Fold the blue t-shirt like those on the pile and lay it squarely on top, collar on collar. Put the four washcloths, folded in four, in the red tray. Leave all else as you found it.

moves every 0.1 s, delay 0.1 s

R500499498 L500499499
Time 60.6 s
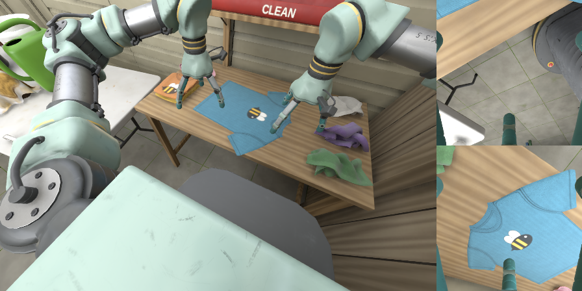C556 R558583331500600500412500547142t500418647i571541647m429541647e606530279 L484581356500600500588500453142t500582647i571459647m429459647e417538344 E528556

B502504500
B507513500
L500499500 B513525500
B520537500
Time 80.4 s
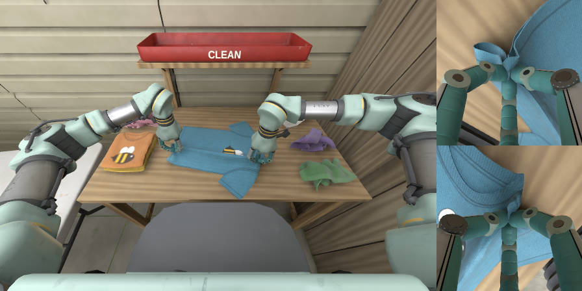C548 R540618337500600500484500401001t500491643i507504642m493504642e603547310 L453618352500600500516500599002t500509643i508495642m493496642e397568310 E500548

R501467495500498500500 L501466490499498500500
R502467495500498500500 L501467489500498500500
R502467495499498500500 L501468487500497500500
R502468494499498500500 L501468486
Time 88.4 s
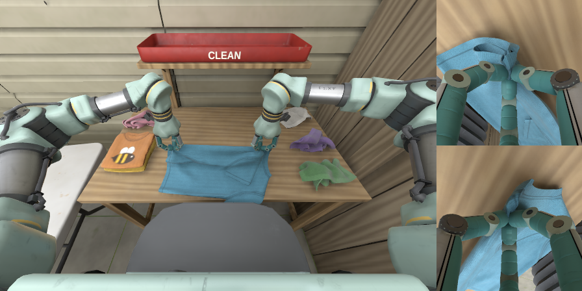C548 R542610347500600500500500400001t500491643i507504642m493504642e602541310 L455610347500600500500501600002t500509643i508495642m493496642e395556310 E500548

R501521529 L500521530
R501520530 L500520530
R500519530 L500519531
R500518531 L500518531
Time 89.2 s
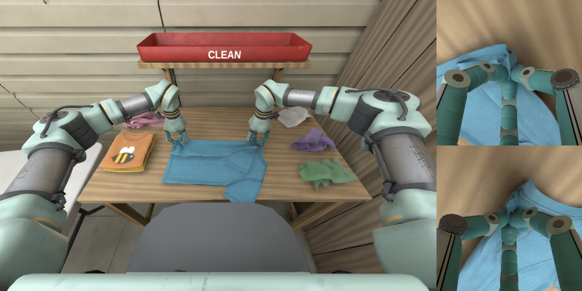C548 R542623367500600499500499400001t500491643i507504642m493504642e590549317 L455624367500600499500501600002t500509643i508495642m493496642e407562316 E500548

R500510528 L500509528
R500507523 L500506523
R500504517 L500504517
R500502509
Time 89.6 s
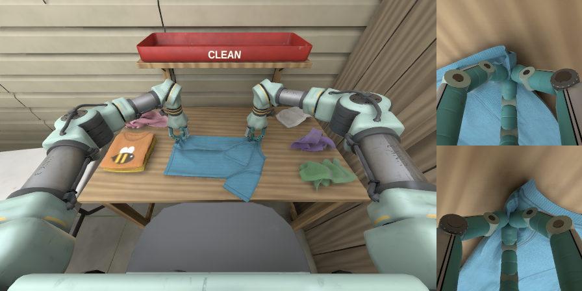C548 R542627377499600499500499400001t500491643i507504642m493504642e582552320 L455627377500600499501501600002t500509643i508495642m493496642e415563319 E500548

L500500504
R500499500 L500499500501500500500
hold
hold
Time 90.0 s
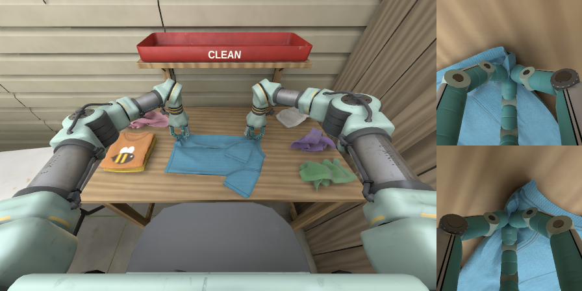C548 R542628379500600500500500400001t500491643i507504642m493504642e580553321 L455628380499600500501500600002t500509643i508495642m493496642e417563320 E500548

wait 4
R501498498
hold
hold
hold
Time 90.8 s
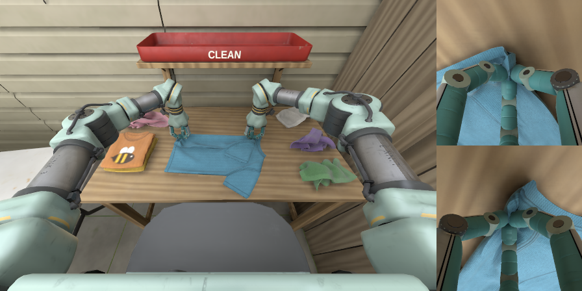C548 R542628379500600500500500400001t500491643i507504642m493504642e580553321 L455628380500600500500500600002t500509643i508495642m493496642e417563320 E500548

R500500499 L500499499
Ri471483473m529483473 L500500500
R499501499t500523484i472484474m528484474 Lm529517473
R499501499t500521487i474485478m526485478 L500501500t500478485i472516476m527516476
Rt500517490i478488483m522487483 Lt500482489i476514481m524514481
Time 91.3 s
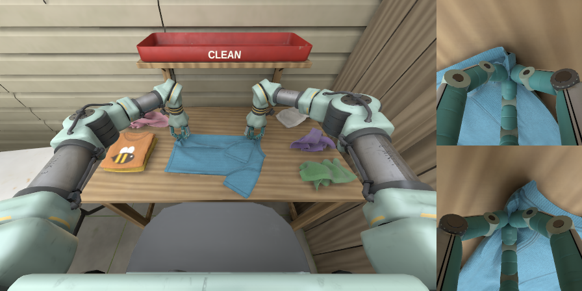C548 R542628380500600500500500400001t500491643i507504642m493504642e580554321 L455628380500600500500500600002t500509643i508495642m493496642e418563320 E500548

Rt500515491i480489485m520488485 Lt500483490i477513483m522513483
R500499500t500510494i485492490m514492490 Lt500488494i483509489m516509489
Rt500499500i499500499m501499499 Lt500500499i497501499m502501499
Rt500491503i508505503m491505503 L500499499t500508503i507496503m492495503
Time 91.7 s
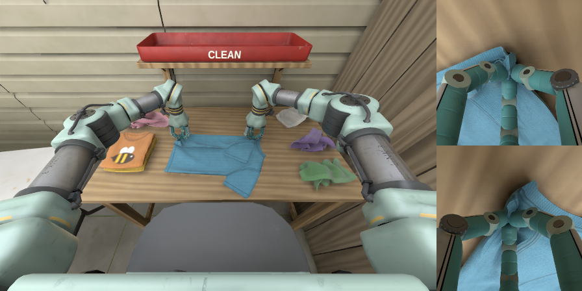C548 R542629380500600500500500400001t500490643i507504643m493504643e579554321 L455629380500600500501500600002t500510643i508496643m493496643e418563320 E500548

Rt500490503i510507504m490506504 Lt500510503i509494504m490494504
Rt500492503i510506504m490506504 Lt500509503i510494504m489494504
Rt500495501i507504502m493504502 Lt500506501i507496502m493496502
Rm497502501 L500498499i503498500
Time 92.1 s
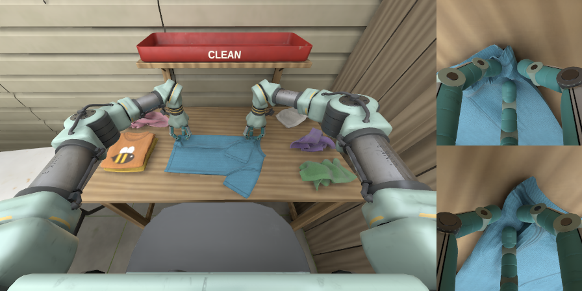C548 R542629380500600500500500400022t500480646i516510646m484509646e579554321 L455629380500600500500500600023t500520647i517490647m483490647e418563320 E500548

Rt500496500i503502500m497502500 Lt500503500i503498500m497498500
R501498499
Li502499500
hold
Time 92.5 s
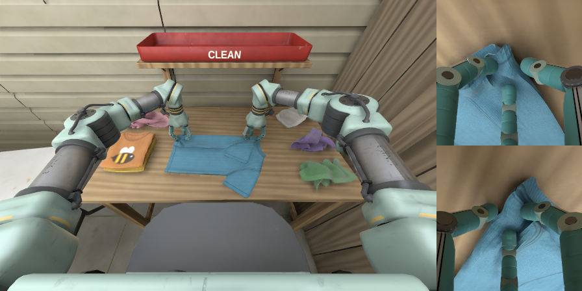C548 R542629380500600500500500400030t500476646i520512647m481511646e579554321 L455629381500600500500500600030t500523647i520488647m480488647e418563320 E500548

Rt500498500i503501500m497502500 Lt500503500i503499500m498499500
hold
Ri502501500 Lt500502500i502499500
hold
Rt500497500i502502500m498501500 L500499499t500502500i502498500m498499500
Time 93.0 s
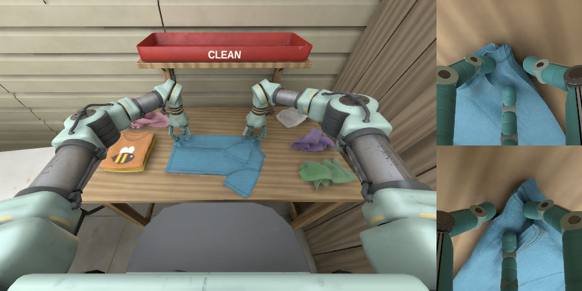C548 R542629380500600500500500400035t500474646i522513647m478513646e579554321 L455629381500600500500500600035t500526647i522487647m478487647e418563320 E500548

Rm498501500
R500499499i502501500 Lm498499500
hold
Rt500498500i502501500m497502500 Lt500503500i503499500m497498500
Rt500498500i502501500
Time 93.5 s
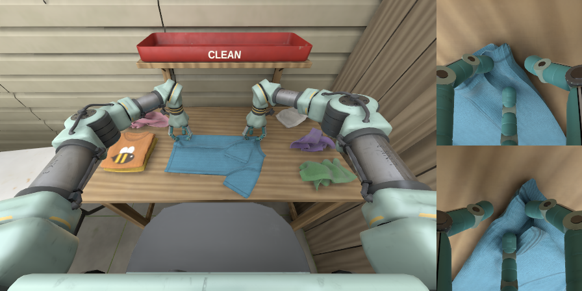C548 R542629380500600500500500400040t500472647i524514647m476514646e579554321 L455629381500600500500500600040t500528647i524486647m476486647e418563320 E500548

Rm498501500 Lt500502500i502499500m498499500
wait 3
R500492498 L500492498
R499486497 L500486497
R499479494 L499479494
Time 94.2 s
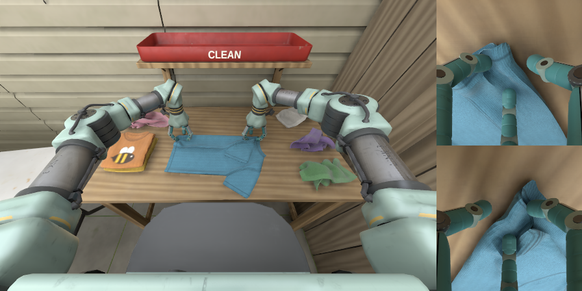C548 R542628380500600500500500400044t500470647i526515647m474515646e579553321 L455628381500600500501500600044t500530647i526485647m474485647e418563320 E500548

R499476489 L499476490
R497475479 L498475483
R495476468 L496477475
R492481457 L495480470
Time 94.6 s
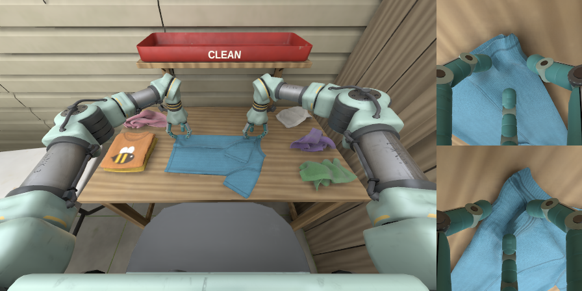C548 R542622378500600500500500400044t500470647i526515647m474515646e582549320 L455622378500600500501500600045t500530647i526485647m474485647e415559319 E500548

R491485451 L494485466
R490491450 L494491466
R490495452 L494495467
R490498453 L495498469
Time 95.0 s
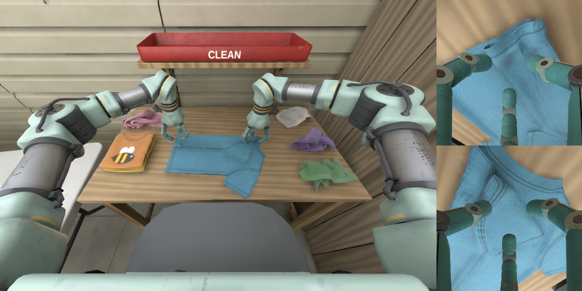C548 R539617364500600501500501400044t500470647i526515647m474515646e591545317 L453617369500600501500499600045t500530647i526485647m474485647e406557316 E500548

R490499453i499499500m501500500 L495499469t500499500i499501500m502501500e481507489
R490498453t500501500i499500500e509497495 L495499469i499500500m501500500
R490498453i499499500e507497496 L495499469i499501500m501501500
R490498453t500504499i495497498m505497499e505498497 L495498470
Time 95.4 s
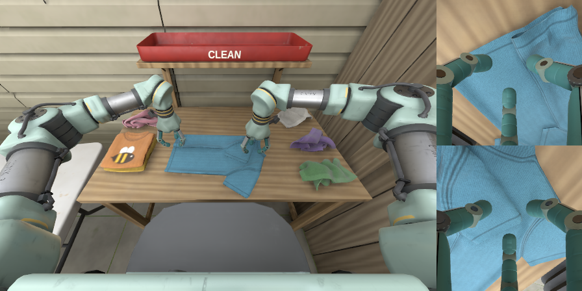C548 R536616349500600501500501400044t500470647i526515647m474515646e596544314 L452616359500600501500499600043t500530647i526485647m475485647e398558312 E500548

R489499453t500501500i499500500m500499500e504502498 L495498471
R490499453i501500500 L495499471
R489499453i502501501m499501501 L495499471t500499500i499501500m502501500
R489499453 L496499471i499500500m501500500
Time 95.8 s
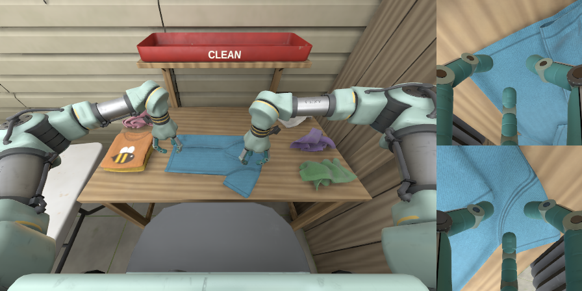C548 R532617334500600500500500400039t500472646i524514646m476514646e598544313 L450616350500600501500499600042t500530647i525486647m475486647e393559308 E500548

R489499453 L496499471
R489499456 L496499473
R490499460i499500500m500499500 L496499476t500499500
R492499468 L497499481
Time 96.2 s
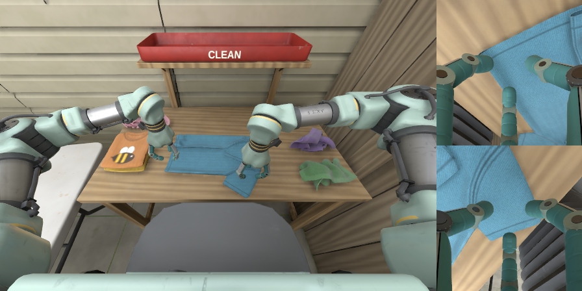C548 R529616320500600500500500400041t500472646i525514647m476515647e598545313 L448617341500600501500499600040t500529647i524486647m476486647e388560305 E500548

R494499476 L498499486
R497499485 L499499491
hold
hold
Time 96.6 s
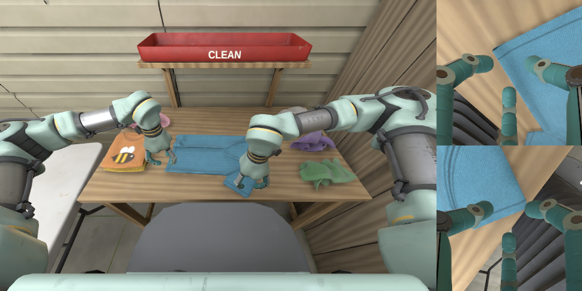C548 R526616311500600500500500400040t500472646i524514647m475514647e595546315 L448617336500600501500499600040t500528647i524486647m476486647e386560303 E500548

hold
hold
R498499499500502500500 L501498498
R495499499501505500500 L502499497
R492500498501509499500 L503499496501501500500
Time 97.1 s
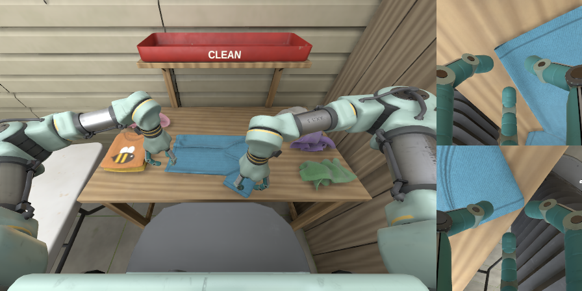C548 R526617310500600500499500400040t500472646i524514647m475514647e595546315 L447617336500600500500500600040t500528647i524486647m476486647e385560303 E500548

R490501498501512499500 L503501495
R488503498501516499500 L503502494501502500500
R487504499502518500500 L503504493502502500500
R487506499502520500500 L504506494502503500500
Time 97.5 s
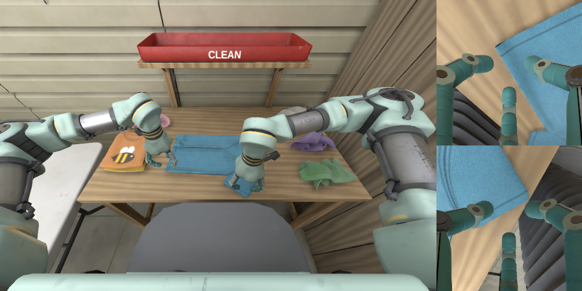C548 R523617310501600501485501401040t500472646i524514647m475514647e592548317 L448617334500600501502499600040t500528647i524486647m476486647e385561303 E500548

R488508499502520500500 L504507494
R490510498502520499500 L503509495502503500500
R492511498502520499500 L502510496
R494512499502520499500 L502512496502502500500
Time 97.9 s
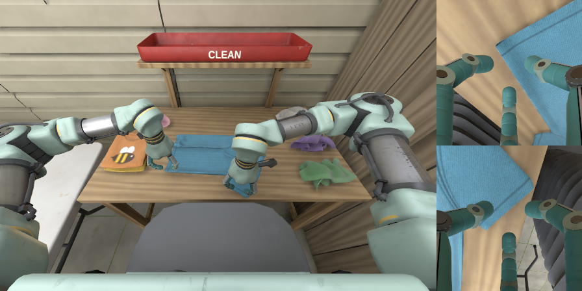C548 R519620310502600503464503407040t500472646i524514647m475514647e587552319 L449620333500600503505497600040t500528647i524486647m476486647e385562302 E500548

R496513499501519500500 L501513497502502500500
R498515499501514500500 L501515498501502500500
R500517499 L501516499
R501516499 L501516499
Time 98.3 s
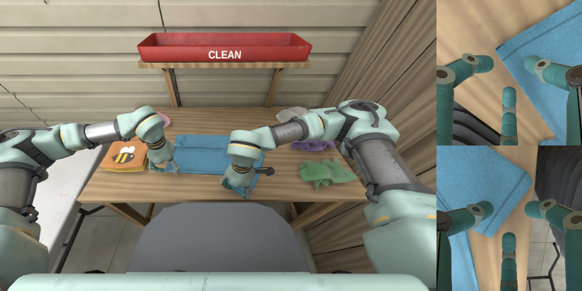C548 R517625310503600504446505416040t500472646i524514647m475514647e584557320 L450625332500600505507495600040t500528647i524486647m476486647e385565302 E500548

R501513499 L501513499
R501508499 L500508499
hold
hold
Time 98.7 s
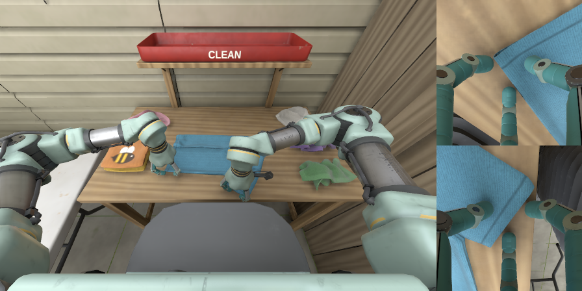C548 R518629310503600504445505416040t500472646i524514647m475514647e584560319 L450629332500600505507495600040t500528647i524486647m476486647e385568301 E500548

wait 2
L501499499
R500500499 L501500499
R500501499 L501501499
L501502499
L501503499
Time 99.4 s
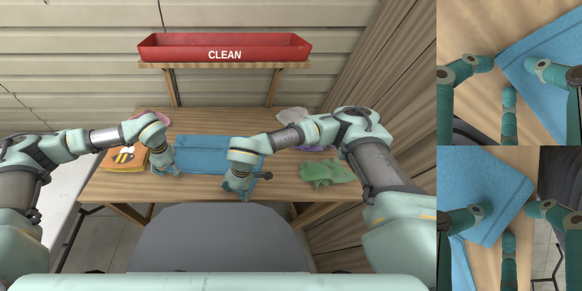C548 R517630310503600504445505416040t500472646i524514647m475514647e584561319 L450630332500600505507495600040t500528647i524486647m476486647e385568301 E500548

R501500499 L500503499
R501500499 L500503499
R501501499
Rt500501500i497498499m503499499 L500502500t500498499i498501499m502502499
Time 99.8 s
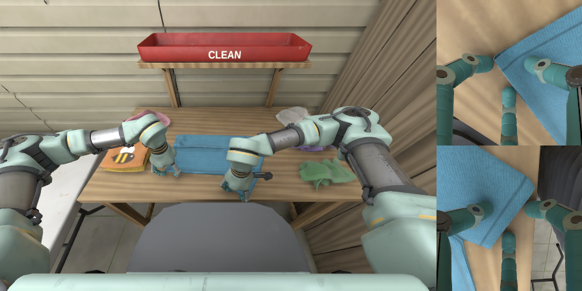C548 R517630310503600504445505416040t500472646i524514647m475514647e584561320 L450630332500600505507495600039t500528647i524486646m476486646e385569301 E500548

R501501501t500507498i491495497m510495497 L500502501t500493498i492505497m508505497
R502501501t500514495i482489492m519490492 L500502502t500486495i483510493m517510493
R502500502t500523490i473484484m528484484 L501501502t500478490i473516485m527515485
R502499502t500526486i470482478m531482477 L501500501t500471483i466519474m534519474
